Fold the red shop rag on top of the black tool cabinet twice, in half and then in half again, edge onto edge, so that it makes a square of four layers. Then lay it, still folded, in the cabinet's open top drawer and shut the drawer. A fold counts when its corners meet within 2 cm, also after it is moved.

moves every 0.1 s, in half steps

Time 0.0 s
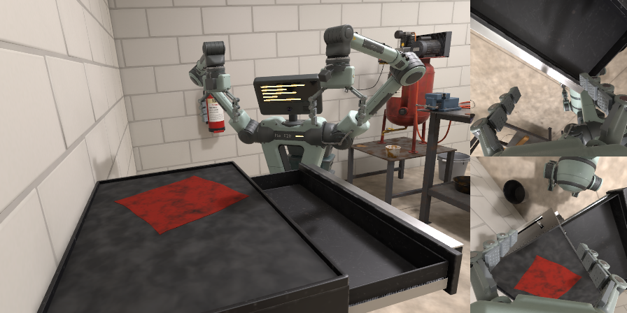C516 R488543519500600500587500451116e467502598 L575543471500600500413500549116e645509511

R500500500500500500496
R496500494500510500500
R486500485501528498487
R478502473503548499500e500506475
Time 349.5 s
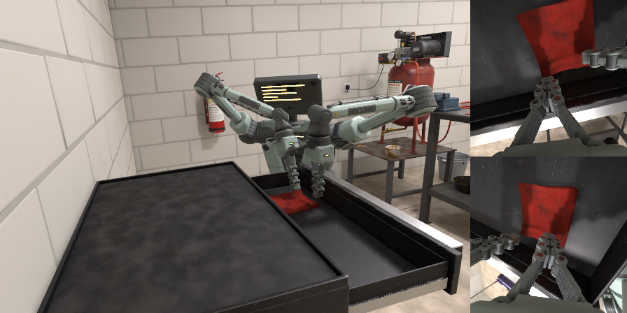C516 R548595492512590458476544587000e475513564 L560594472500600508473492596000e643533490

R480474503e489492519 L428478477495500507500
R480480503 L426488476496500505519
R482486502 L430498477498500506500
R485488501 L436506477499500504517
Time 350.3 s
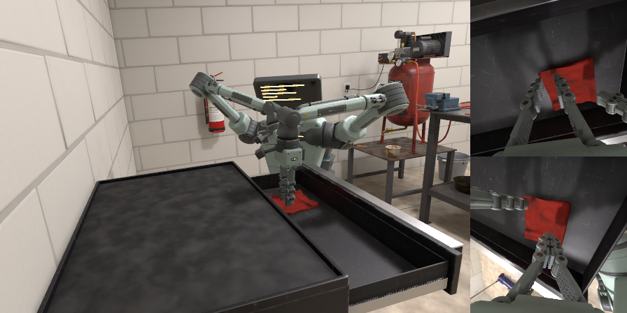C516 R542589492512590458476544587000e471512570 L536594464497600507473493596025e620529485

hold
hold
L500510500
L498522499
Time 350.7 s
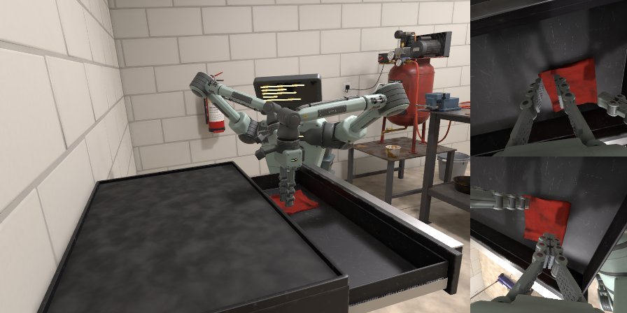C516 R542589492512590458476544587000e471512570 L536595464496600506474493596025e620529485

L496524499
L496522499
L497518501
L497516501
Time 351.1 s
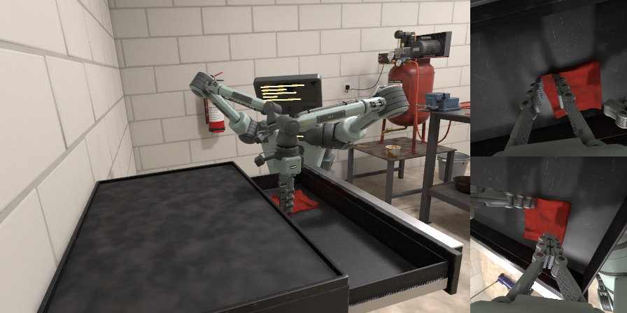C516 R542590492512590458476544587000e471512570 L535600464496600506474493596025e619531484

L496512499
L498510499
L497508501
L499506502
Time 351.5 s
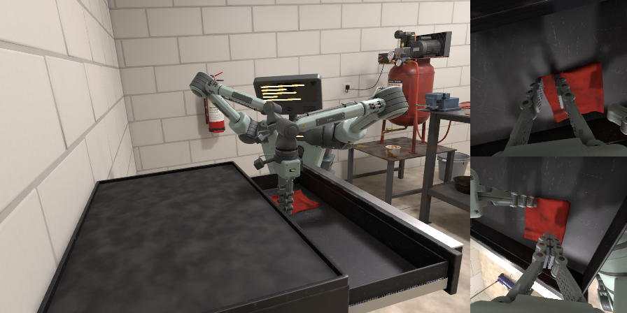C516 R542589492512590458476544587000e471512570 L535602464496600506473493596025e619531483

hold
hold
L500490500
L502476501e506498502
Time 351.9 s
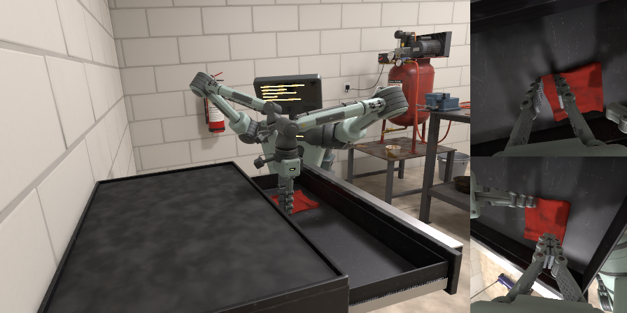C516 R542590492512590458476544587000e471512570 L535600464496600506474493596025e619531483

L514456503497500503500e523490508
L528442504494498504497e540484514
L539434505494500504500e548482519
L545436505494500506500
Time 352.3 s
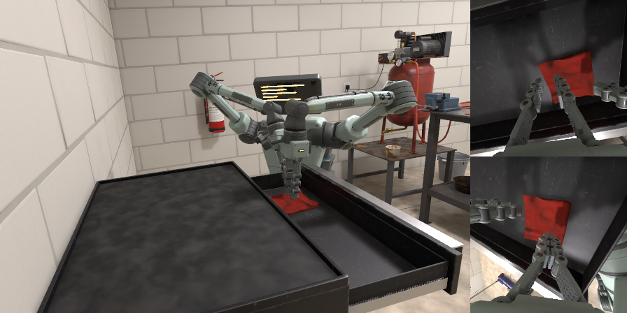C516 R542590492512590458476544587000e471512570 L542587465493600502473496596025e626528486

L554446508492500510493
L562458511492500510490
R500500500 L556470509494500511500
L544480507495500509500
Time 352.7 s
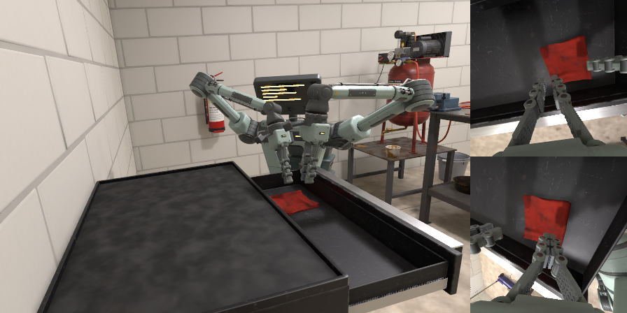C516 R542590492512590458476544587000e471513570 L554578467484599496473500596014e643528492

L524490504
hold
hold
L500502500
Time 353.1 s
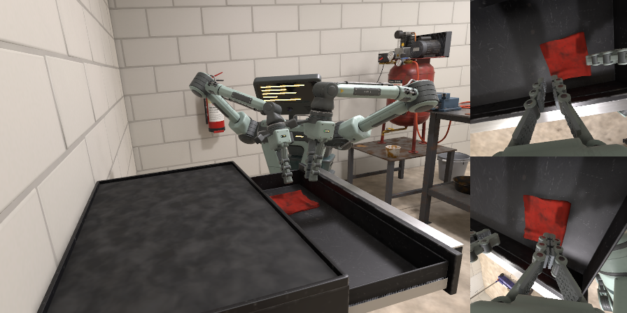C516 R542590492512590458476544587000e471513570 L556578467483598495473500596014e647529493

hold
R500486500 L513500500499500502500
R500462500 L535496502499500508500
R486442504501500503510 L564492505497500514497
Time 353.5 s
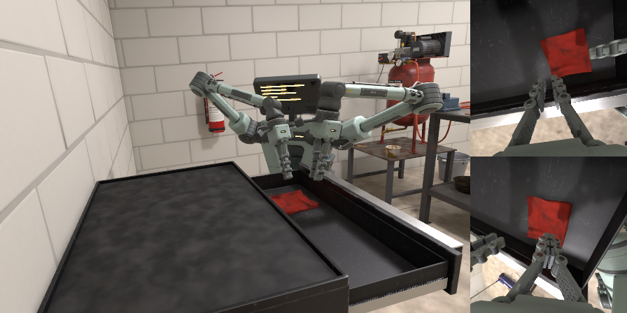C516 R542584493512590458476544587000e470512571 L561577467479598494473500596014e652532495

R459430507505500504508 L588490508495500520500
R430430512507500505516 L603488509494500523500
R411440518510500508500 L608488506495500521496
R400446518511502510526 L607492508495500521497
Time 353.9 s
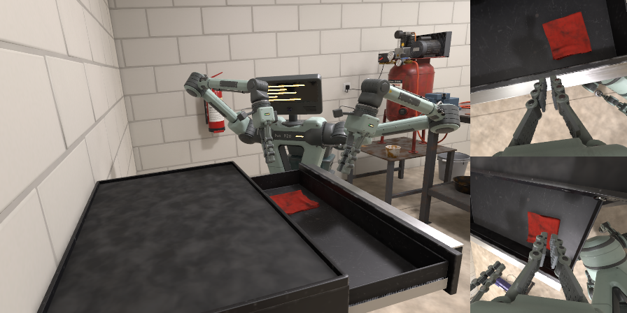C516 R525569496508593463474538589014e463512579 L584574469462592489473500596008e676551506

R396446519511502510500 L607498508495500521500
R398446519509502510516 L587518505497500516500
R398448519509502510500 L552550503497500508500
R394450518511502510514e488498530 L519568500499500502494
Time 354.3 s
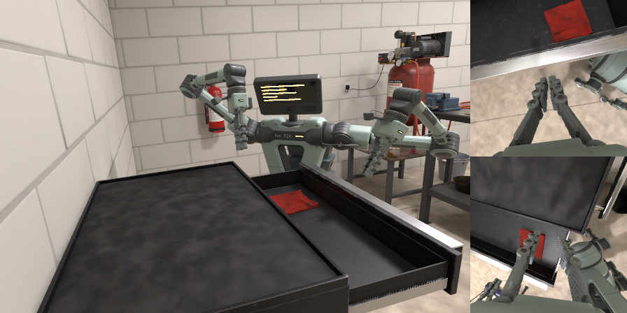C516 R502557500501595470473529592037e457514588 L600581471451586486473500596005e687577516

R396448519511502510500e493496525 L495566496
R398446519511502510514e495498520 L477546492
R396448519511502510500e498498512 L462520489
R407454516510502508509 L451504487
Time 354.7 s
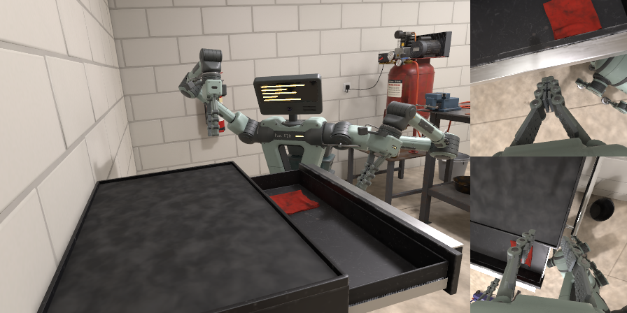C516 R480545504495597478472520594057e455514593 L594590469452587487473500596000e687578517

R430466513508502507500 L446500485
R455480508 L436500482
R478492501 L419498478
R492500499501502503500 L411498475e455424452
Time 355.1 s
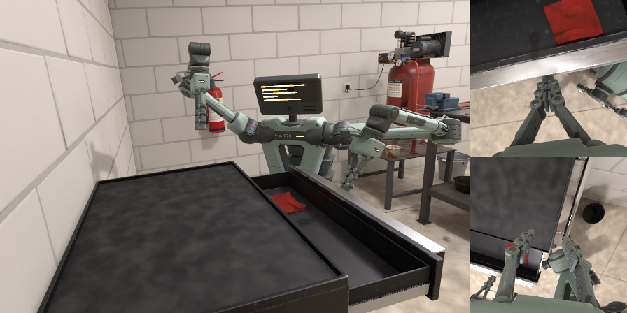C516 R472541505493598481472517595060e455514593 L578590464453587487473500596000e682563510

L409498475
L412498473
L412498473
L412498473
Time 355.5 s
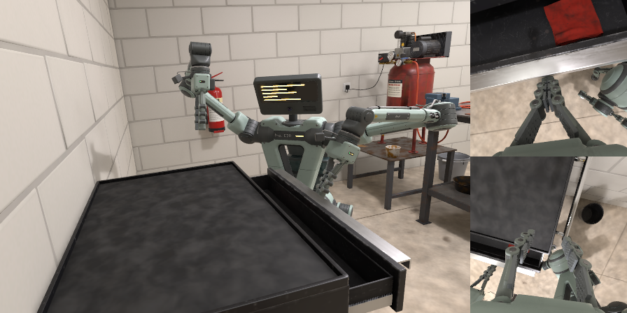C516 R472541505492598481473516595060e456514593 L558590459453587487473500596000e668548499

L411498475
L415500477
L417500477e429474467
L429500479
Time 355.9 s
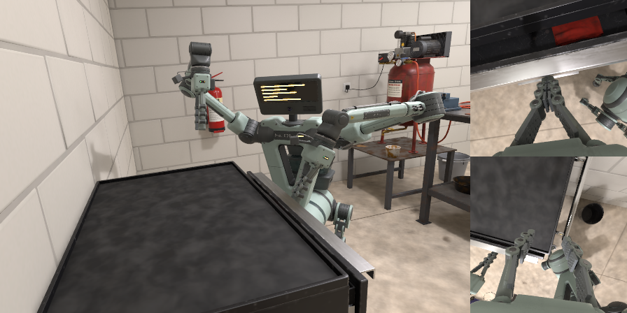C516 R472541505492598481473516595060e456514593 L540590454452587487473500596000e651538491

L446498483
L462498489
L465500490
L471500492
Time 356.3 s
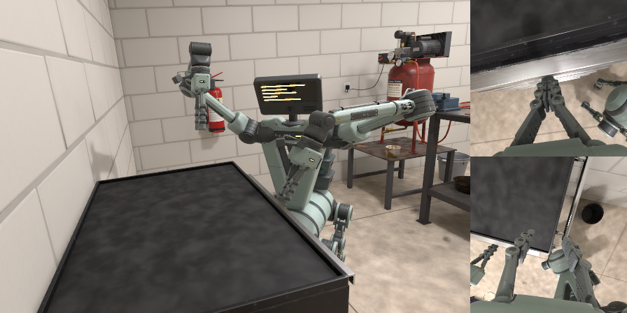C516 R472541505492598481473516595060e456514593 L531590451452587487473500596000e641535487

hold
L500500500
hold
hold
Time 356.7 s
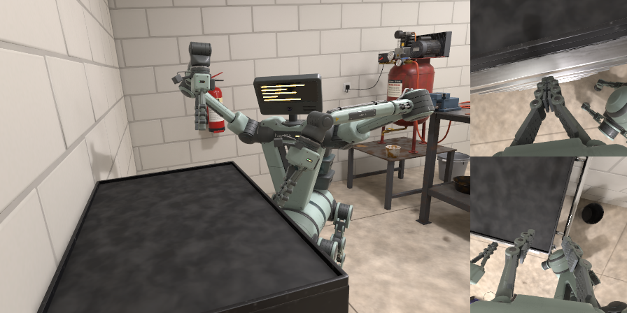C516 R472541505492598481473516595060e456514593 L530590451452587487473500596000e640535487

L521494507500500500510
L542486513500500500525
L554472515
R500500500 L556458515501500496540
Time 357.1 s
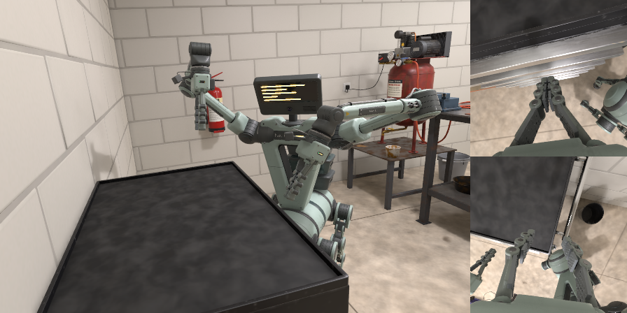C516 R472541505492598481473516595060e456514593 L539585453452587486473500596004e648536490

L549438513502500494540
L539422509503500492540
L533414509503500491538
L531414509502500488535
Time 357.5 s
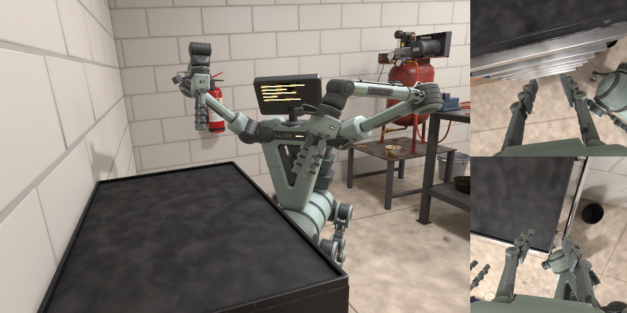C516 R472541505492598481473516595060e456514593 L548568456457589488473500596057e652532495

L525426507501500490500e488476509
L517444506502500494500
L509472503
L504490501501502498500
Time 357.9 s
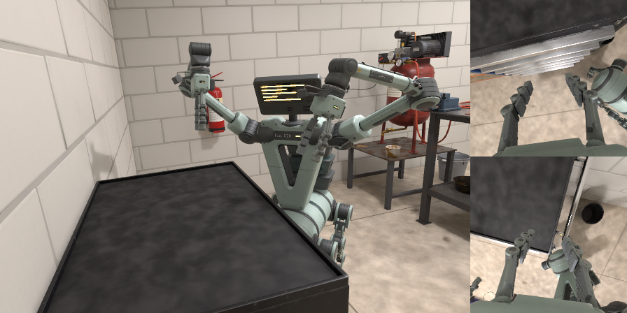C516 R472541505492598481473516595060e456514593 L552558457460591489473500596071e650528496

hold
hold
hold
hold
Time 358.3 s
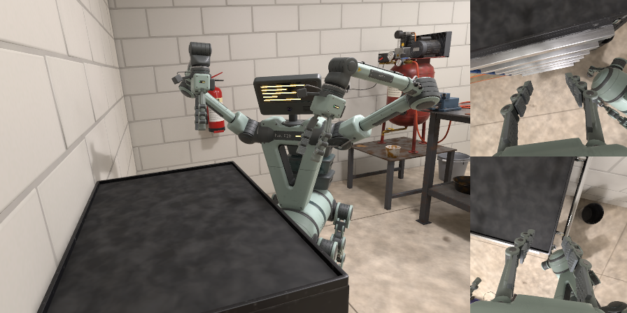C516 R472541505492598481473516595060e456514593 L552558457461591489474500596071e650528496

hold
hold
hold
hold
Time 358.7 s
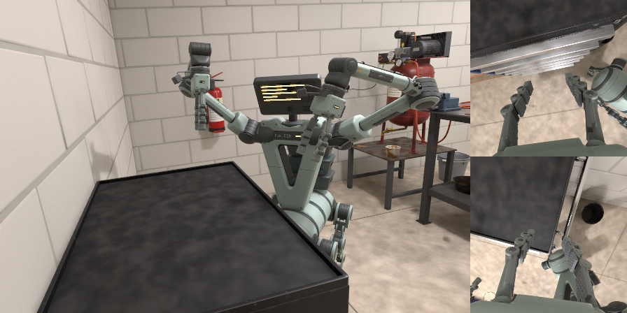C516 R472541505492598481473516595060e456514593 L552558457461591489474500596071e650528496

done
